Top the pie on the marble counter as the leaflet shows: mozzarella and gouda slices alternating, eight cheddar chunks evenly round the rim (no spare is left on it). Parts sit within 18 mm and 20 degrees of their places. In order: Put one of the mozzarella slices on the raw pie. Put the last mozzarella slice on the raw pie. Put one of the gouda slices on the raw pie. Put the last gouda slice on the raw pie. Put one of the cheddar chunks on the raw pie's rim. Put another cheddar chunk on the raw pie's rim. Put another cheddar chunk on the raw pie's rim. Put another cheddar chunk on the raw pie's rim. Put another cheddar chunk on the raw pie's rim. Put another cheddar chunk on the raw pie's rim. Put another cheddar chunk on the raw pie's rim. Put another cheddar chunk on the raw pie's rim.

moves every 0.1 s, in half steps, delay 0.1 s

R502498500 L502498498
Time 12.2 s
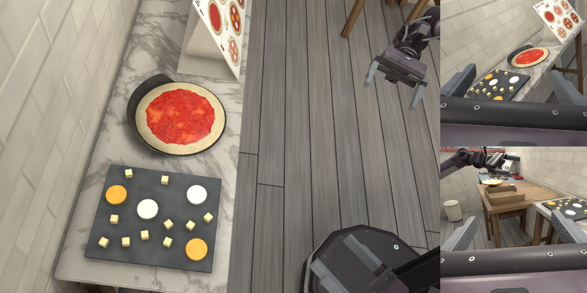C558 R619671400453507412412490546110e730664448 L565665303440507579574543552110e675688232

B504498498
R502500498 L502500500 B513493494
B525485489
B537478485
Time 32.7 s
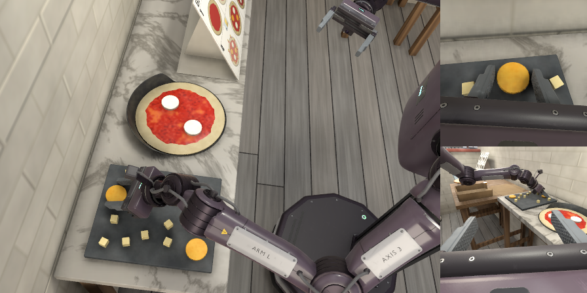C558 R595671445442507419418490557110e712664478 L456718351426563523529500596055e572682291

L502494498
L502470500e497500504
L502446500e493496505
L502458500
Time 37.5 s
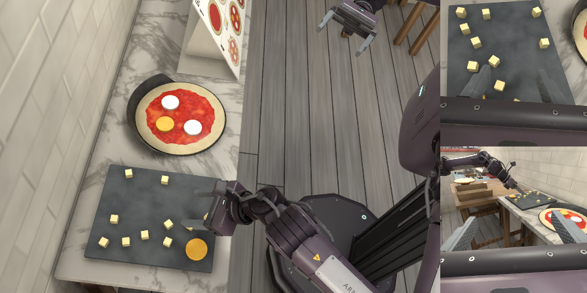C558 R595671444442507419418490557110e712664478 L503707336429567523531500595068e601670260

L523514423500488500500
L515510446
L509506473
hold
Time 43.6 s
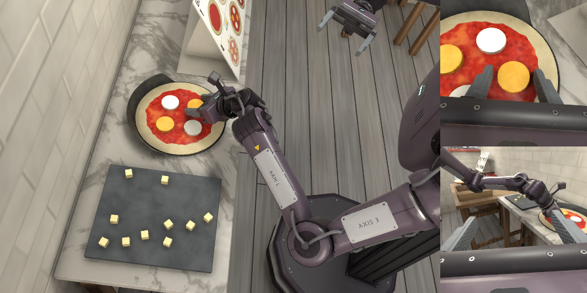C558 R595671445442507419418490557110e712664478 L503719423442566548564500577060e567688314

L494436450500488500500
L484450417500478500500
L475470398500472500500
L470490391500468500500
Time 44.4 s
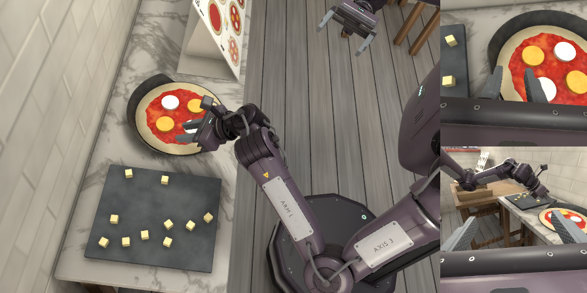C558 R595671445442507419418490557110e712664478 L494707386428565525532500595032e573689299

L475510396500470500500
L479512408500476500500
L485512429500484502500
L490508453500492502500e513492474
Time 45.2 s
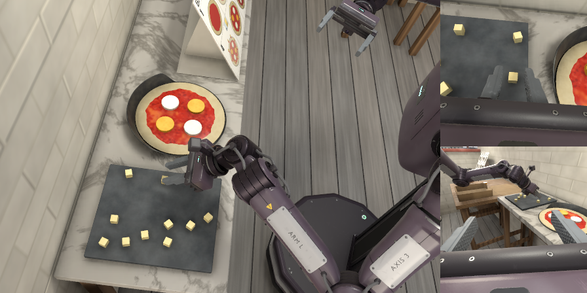C558 R595671445442507419418490557110e712664478 L487710361424564508511500599032e579685285

L500502498
L494522499500502500500
L488540501500504500487
L488538499500504500500
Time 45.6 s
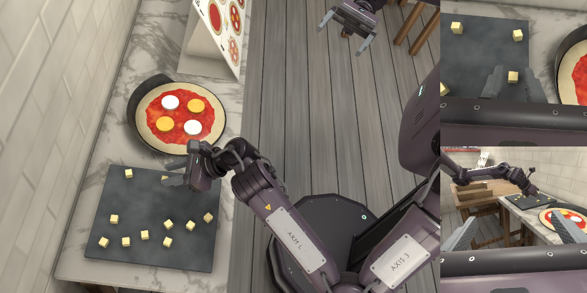C558 R595671445442507419418490557110e712664478 L486713361424564509512500599032e579684284

L494526499
L500510498
hold
hold
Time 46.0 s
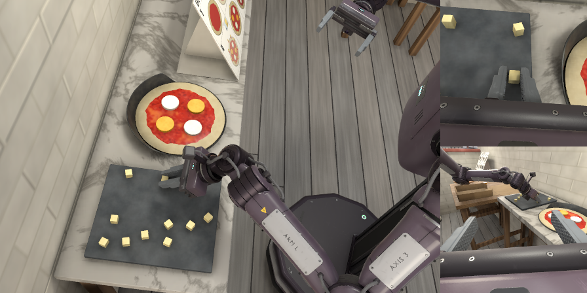C558 R594671445442507419418490557110e712664478 L484718361424564510513500599019e578682283

L502500500500500500493
hold
L500494500
L500470500
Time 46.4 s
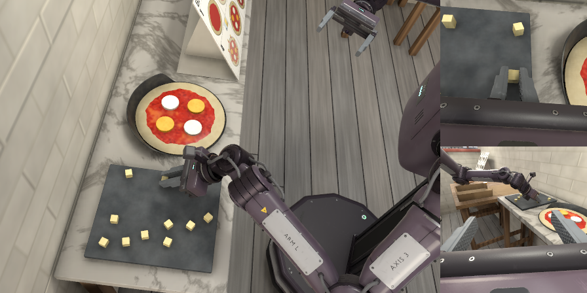C558 R595671445442507419418490557110e712664478 L485718361424564510513500599015e578682283

L502448498
L504460498
hold
hold
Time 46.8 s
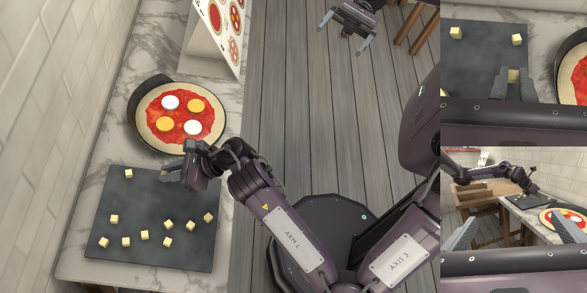C558 R595671445442507419418490557110e712664478 L485711361424564510513500599015e578684285

hold
hold
hold
L502498500
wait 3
L498488531500504500506
L492478565500512500500
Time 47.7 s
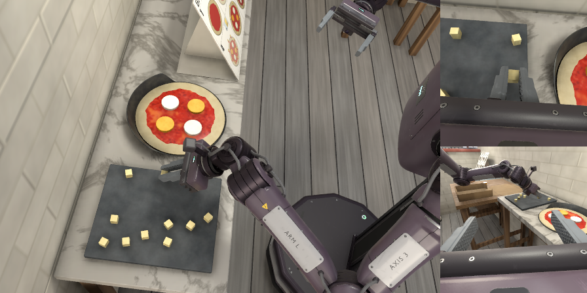C558 R595671445442507419418490557110e712664478 L484711362424564510513500599015e578684285

L487476592500522500500
L487482606500532502500e467504560
L488488612502536502500
L489494610502536502500
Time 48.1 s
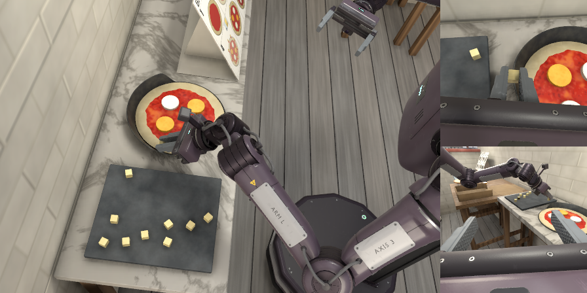C558 R594671445442507419418490557110e712664478 L481707384427564524532501595015e571685297

L487496610502536502500
L487498610502536502500
L487498610500536500500
L487500608500536500500
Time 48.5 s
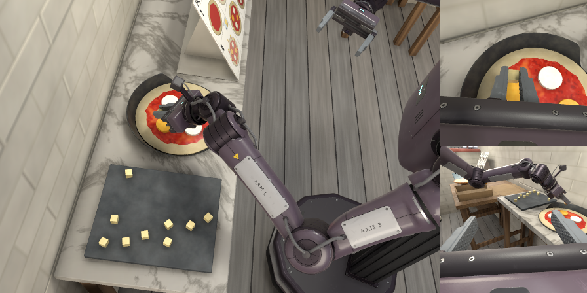C558 R594671445442507419418490557110e712664478 L478707408436564543556500583015e563683310

L489510606502536502500e476478582
L490524598502534502500e484478581
L493540575502524500500
L494550547502514500500
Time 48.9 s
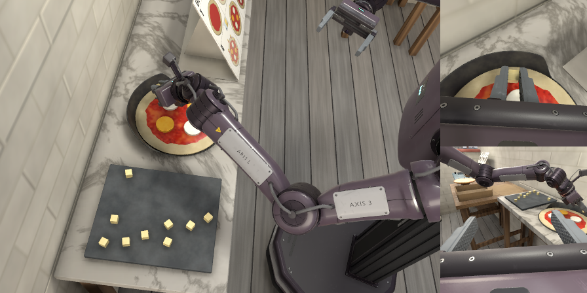C558 R595671445442507419418490557110e712664478 L475710431448563558575500566015e558678328

L497548523
L501534506500502502510
L502520498500500500500
L502506498
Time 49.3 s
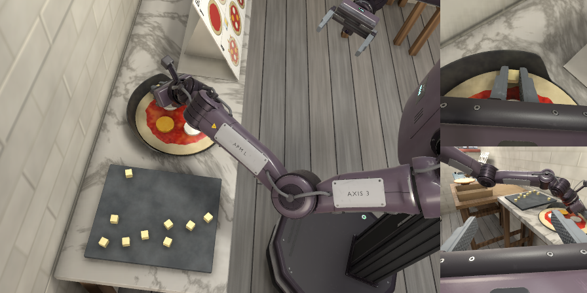C558 R595671445442507419418490557110e712664477 L475719437451563560578500563015e558677335

hold
hold
hold
hold
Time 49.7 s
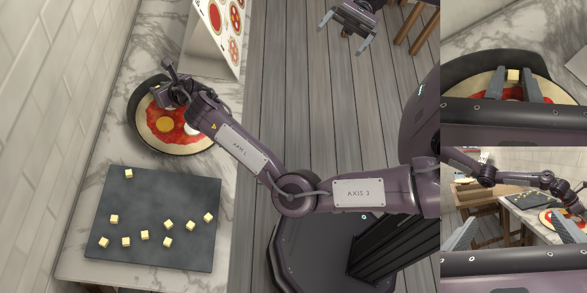C558 R595671445442507419418490557110e712664478 L475720437451563560578500563025e558677336

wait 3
L501498496
hold
L501498496
hold
hold
L503466492
L504436479500498500507
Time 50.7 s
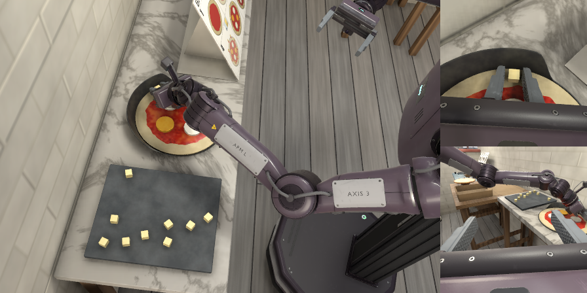C558 R595671445442507419418490557110e712664478 L475720436451563560578500563025e558677335

L497432446500490500500
L491452412500480500500e505514441
L485474393502474500500
L484490387502470500500
